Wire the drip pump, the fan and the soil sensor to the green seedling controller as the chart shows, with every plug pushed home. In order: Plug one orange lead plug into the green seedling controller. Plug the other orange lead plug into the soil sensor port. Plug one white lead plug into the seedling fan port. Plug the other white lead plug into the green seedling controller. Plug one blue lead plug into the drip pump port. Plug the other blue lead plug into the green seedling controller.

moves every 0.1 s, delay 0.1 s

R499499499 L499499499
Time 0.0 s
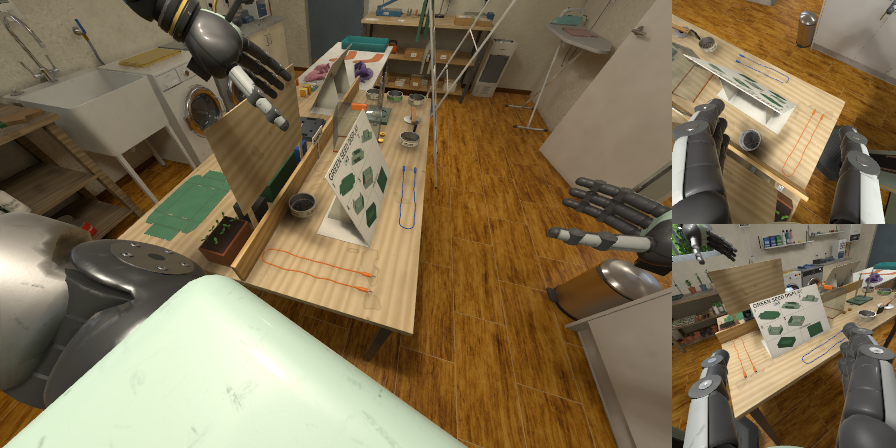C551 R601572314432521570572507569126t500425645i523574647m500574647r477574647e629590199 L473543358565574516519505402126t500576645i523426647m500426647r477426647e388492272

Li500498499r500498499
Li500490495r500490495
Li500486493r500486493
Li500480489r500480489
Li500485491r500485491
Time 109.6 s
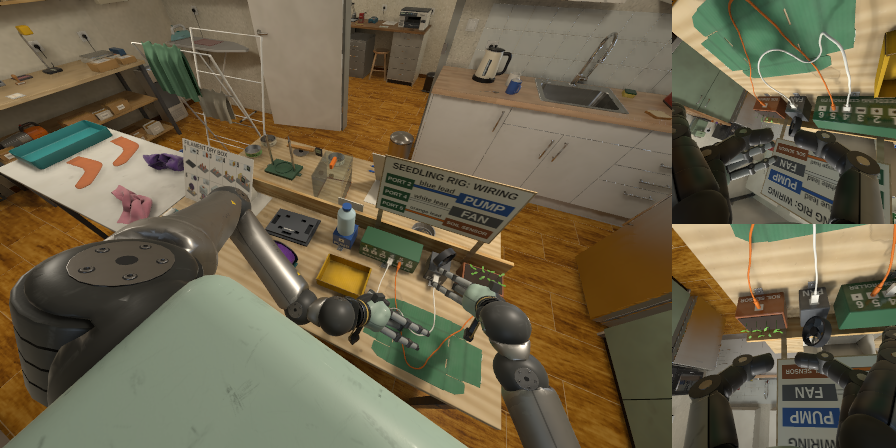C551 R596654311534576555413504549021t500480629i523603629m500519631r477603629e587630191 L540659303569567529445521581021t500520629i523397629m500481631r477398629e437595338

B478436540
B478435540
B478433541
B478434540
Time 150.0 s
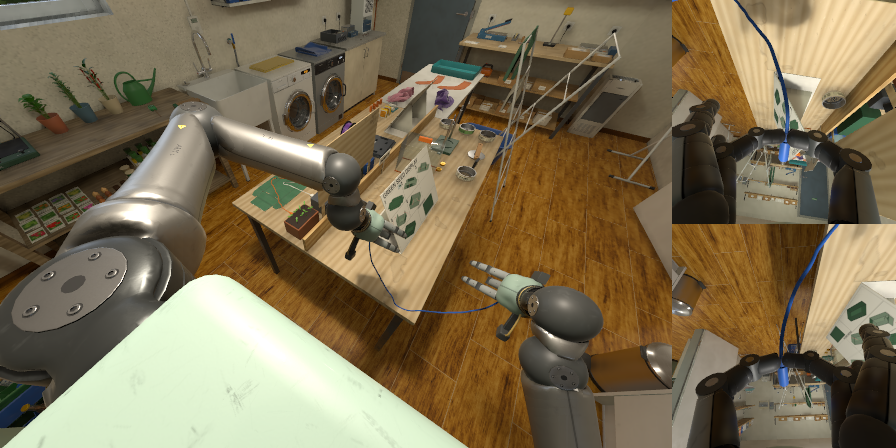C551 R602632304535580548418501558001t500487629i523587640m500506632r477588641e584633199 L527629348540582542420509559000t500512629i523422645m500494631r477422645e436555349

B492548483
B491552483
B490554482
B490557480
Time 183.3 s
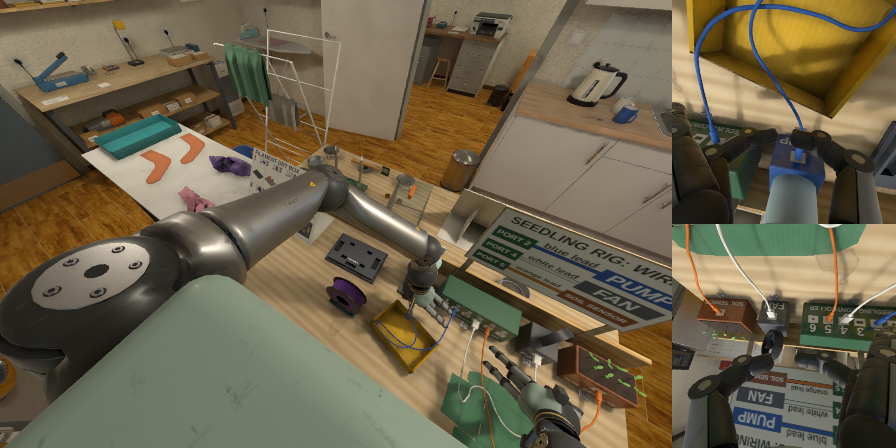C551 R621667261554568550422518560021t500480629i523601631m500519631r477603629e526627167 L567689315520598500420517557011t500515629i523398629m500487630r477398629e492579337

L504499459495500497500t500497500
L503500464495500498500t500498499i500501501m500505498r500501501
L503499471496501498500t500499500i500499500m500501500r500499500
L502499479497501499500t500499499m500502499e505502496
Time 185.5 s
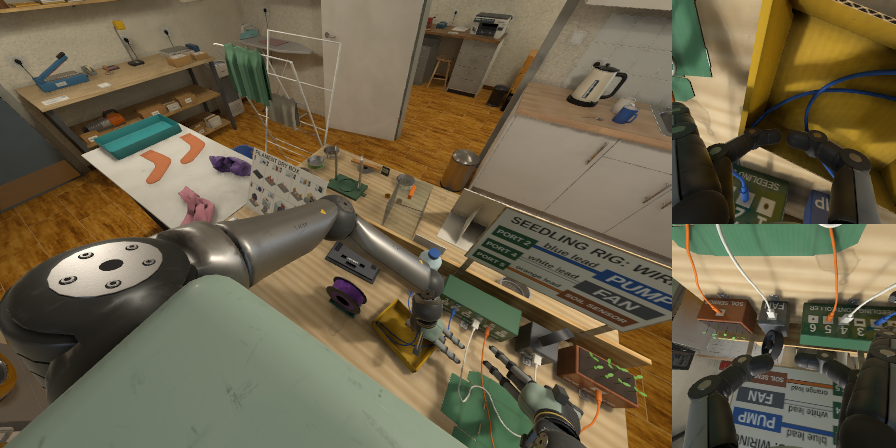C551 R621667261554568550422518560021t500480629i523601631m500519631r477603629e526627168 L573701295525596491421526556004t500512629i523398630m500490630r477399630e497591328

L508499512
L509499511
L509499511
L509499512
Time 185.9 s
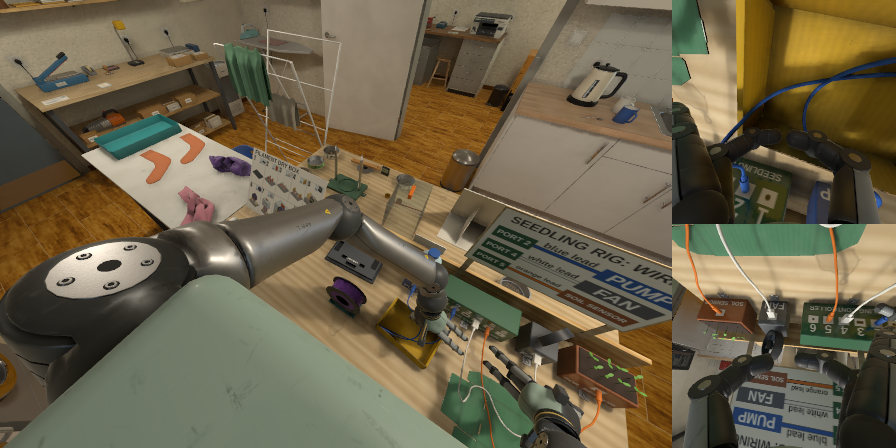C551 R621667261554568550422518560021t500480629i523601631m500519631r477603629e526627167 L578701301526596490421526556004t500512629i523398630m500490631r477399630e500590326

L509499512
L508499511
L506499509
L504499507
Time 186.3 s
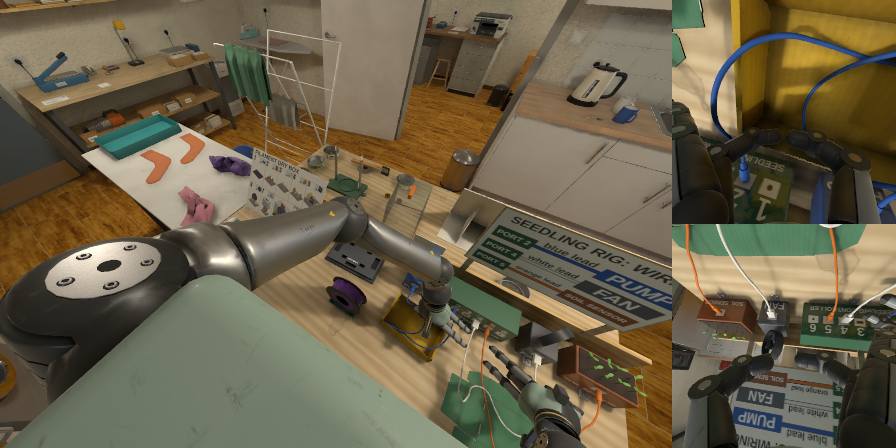C551 R621667261554568550422518560021t500480629i523601631m500519631r477603629e526627167 L582701306525596490421526556004t500512629i523398630m500490631r477399630e503590324

L502499503
Lt500500501
hold
hold
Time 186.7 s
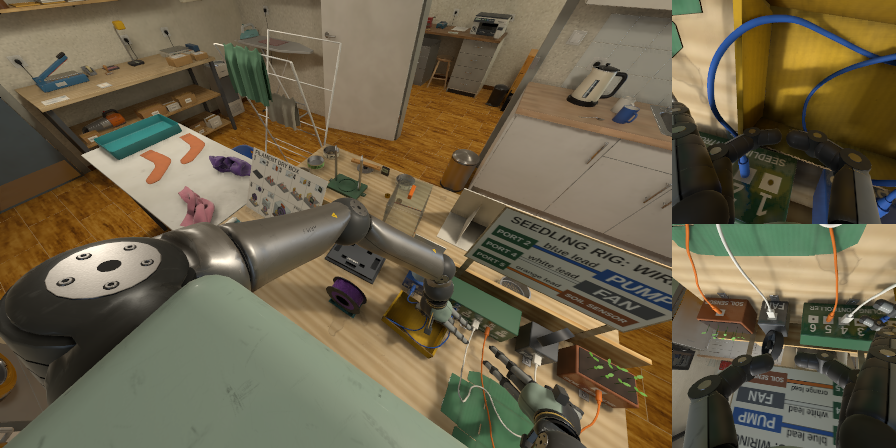C551 R621667261554568550422518560021t500480629i523601631m500519631r477603629e526627167 L584701308526596491421526556004t500512629i523398630m500490631r477399630e504589324

L497498498
L495496497
L494491496
L494485496
L495480497t500500499
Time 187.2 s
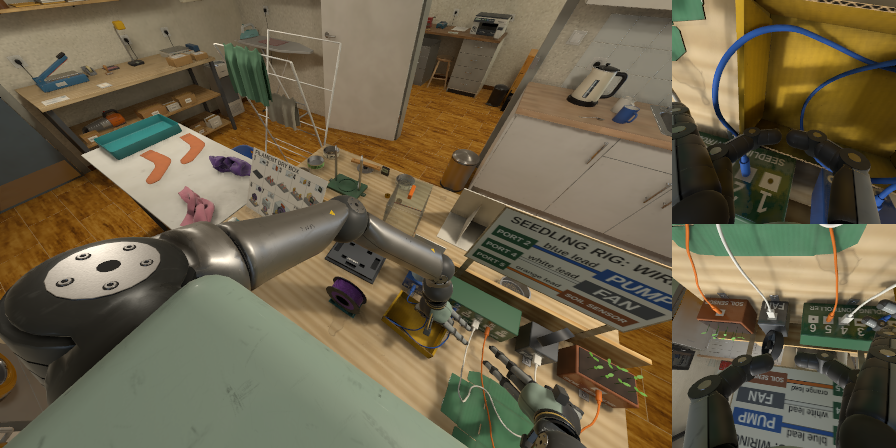C551 R621667261554568550422518560021t500480629i523601631m500519631r477603629e525627167 L582699306526596491421526556004t500512630i523398630m500490631r477399630e502589325

L495476497e497484511
L494470498
L493467498
L494472498
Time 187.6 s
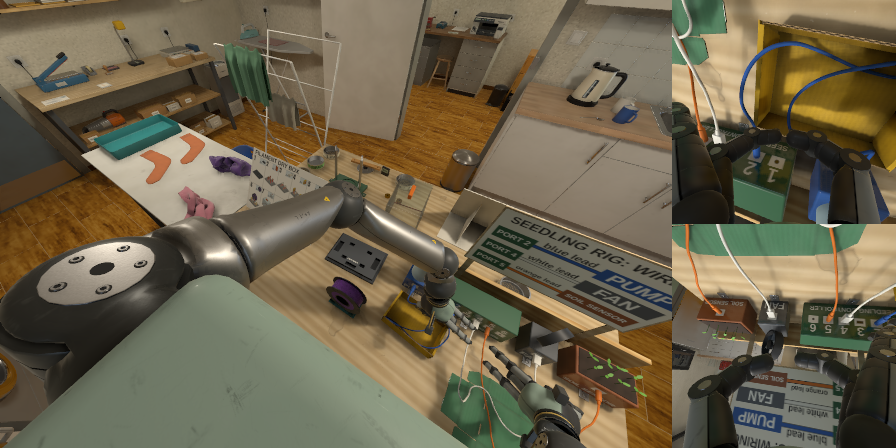C551 R621667261554568550422518560021t500480629i523601631m500519631r477603629e526627167 L580689305526596491421526556004t500512629i523398630m500490631r477399630e500582331

L495480498
L496489499
hold
L499499499
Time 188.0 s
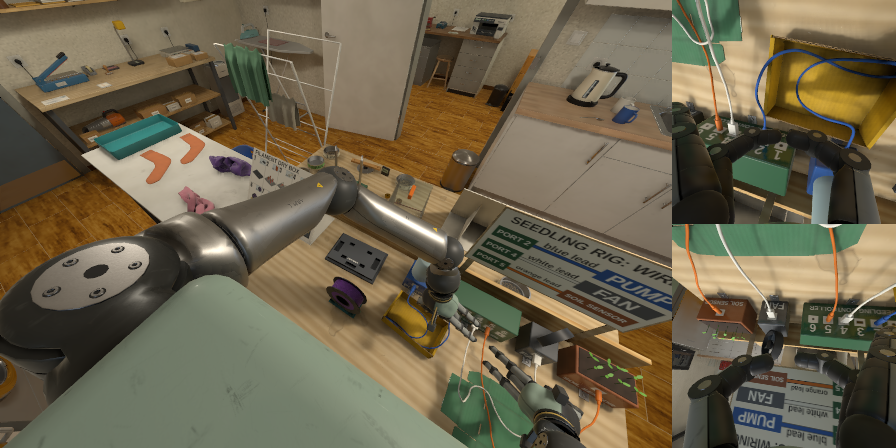C551 R621667261554568550422518560021t500480629i523601631m500519631r477603629e526627167 L579680305526596491421526556004t500512629i523398630m500490631r477399630e498578334

hold
L498499499t500502500m500498500
L495497498501500498500t500506500m500494500
L491494497502499495500t500509500m500491500
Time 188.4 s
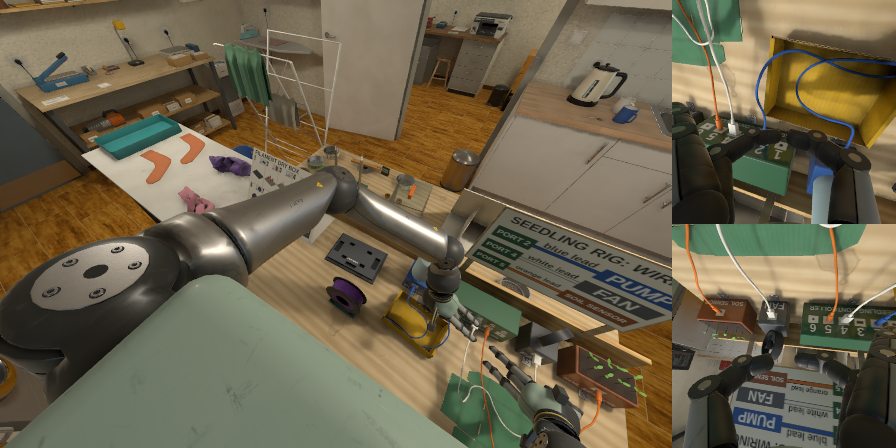C551 R621667261554568550422518560021t500480629i523601631m500519631r477603629e525627167 L578680305526596491421526556005t500512629i523398630m500490631r477399630e497578334

L485489495504498492500t500511501m500489500
L479484493505497488500t500512501m500489500
L473480491506497484500t500512501m500489500
L469477489507496481500t500510501m500491500e453500519
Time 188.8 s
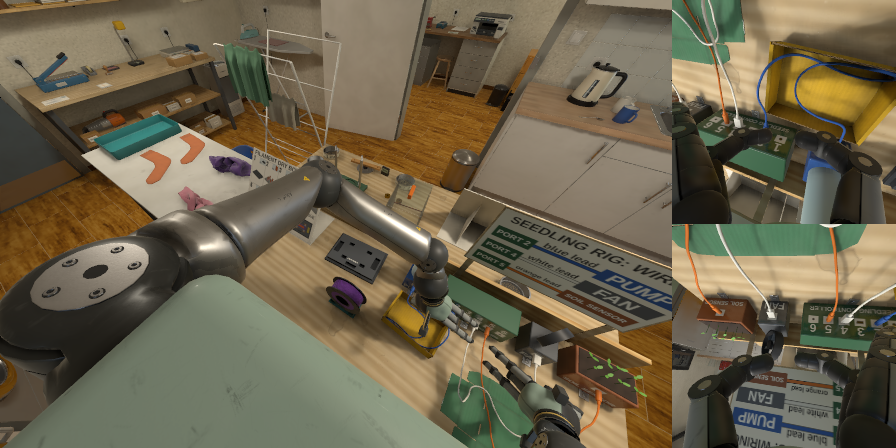C551 R621667261554568550422518560021t500480629i523601631m500519631r477603629e525627167 L573676303537593497423532555026t500522629i523398630m500478631r477399630e487577340

L467475488508495479500e450503515
L469476488508495480500e447512509
L473480490507496483500t500502500e450518502
L478484493506497486500t500501499e460518498
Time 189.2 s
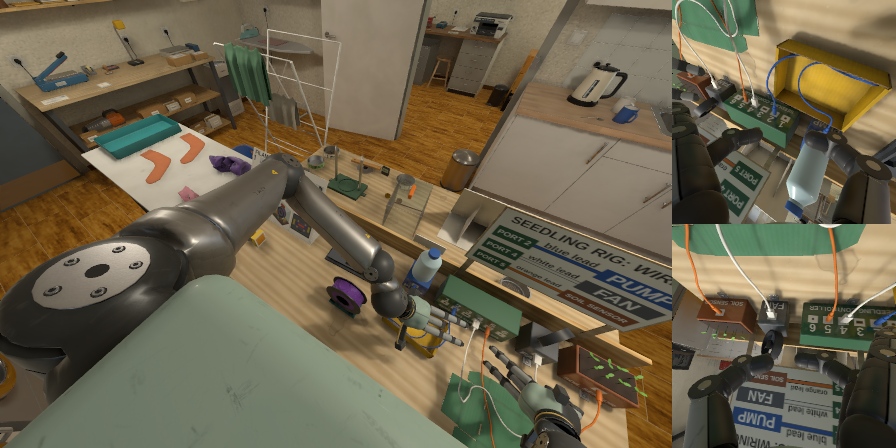C551 R621667261554568550422518560021t500480629i523601631m500519631r477603629e526627167 L561665299562578510431548555044t500531630i523398630m500470631r477399631e467579346

L484488495505498490500e473516496
L490492497503498493500e484513495
L495495499502499495500e492509496
L498498499
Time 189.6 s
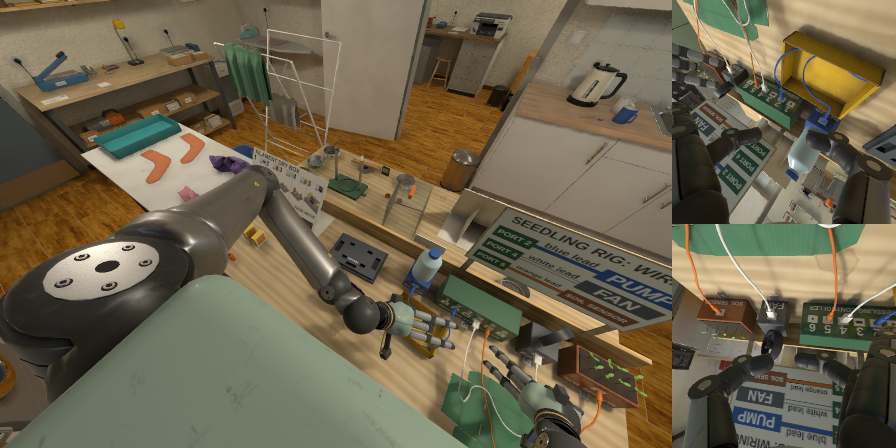C551 R621667261554568550422518560021t500480629i523601631m500519631r477603629e526627167 L554659297572567517437554555045t500532629i523398630m500469631r477399631e454586345

hold
L500500499
hold
hold
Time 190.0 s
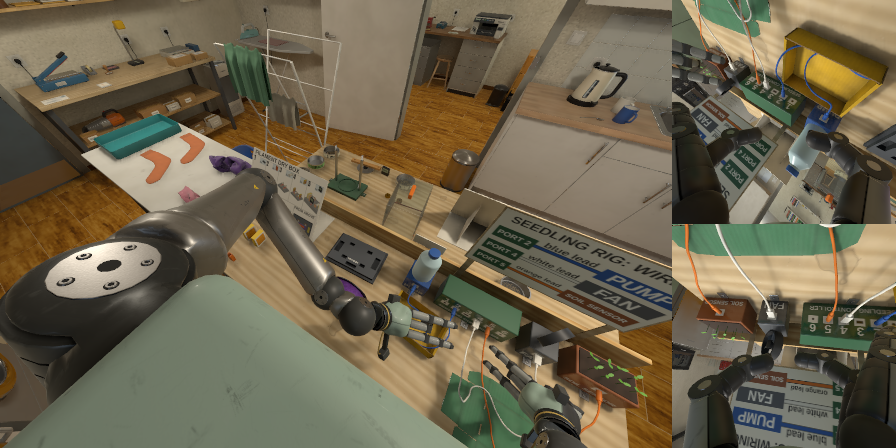C551 R621667261554568550422518560021t500480629i523601631m500519631r477603629e526627168 L553659297574565518438555556045t500532629i523398630m500469631r477399631e453587345

hold
hold
hold
hold
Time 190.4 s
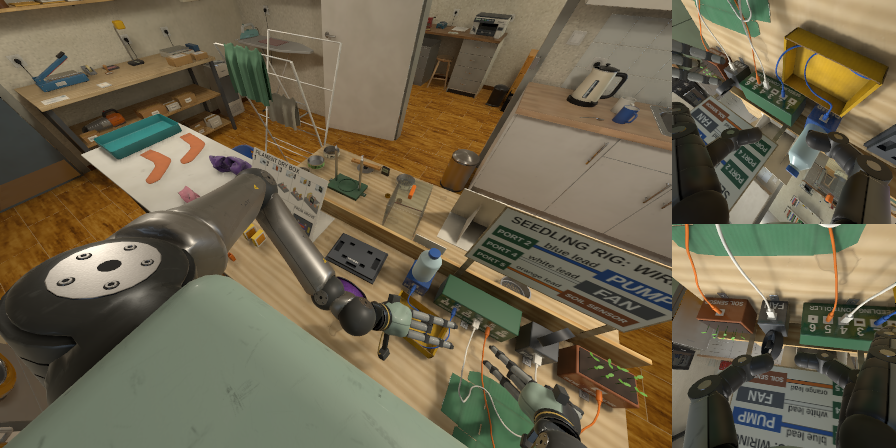C551 R621667261554568550422518560021t500480629i523601631m500519631r477603629e526627168 L553659297574565518438555556045t500532629i523398630m500469631r477399631e453587345

hold
hold
hold
hold
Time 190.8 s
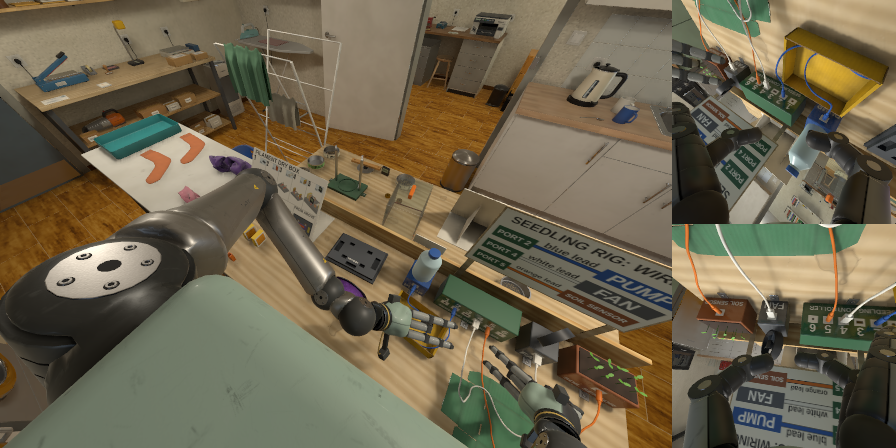C551 R621667261554568550422518560021t500480629i523601631m500519631r477603629e526627167 L553659297574565518438555556045t500532629i523398630m500469631r477399631e453587345

done
